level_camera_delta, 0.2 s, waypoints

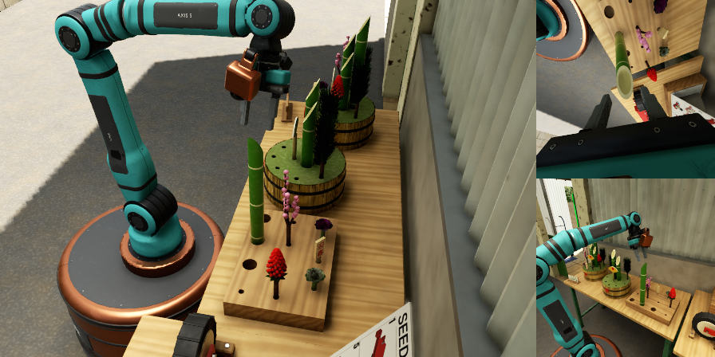R -25 558 916, -14 93 -35, 93 0 -37, 52. Camera 971, 0 62 79, 100 0 0

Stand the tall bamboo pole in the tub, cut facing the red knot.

R495572488500500500495
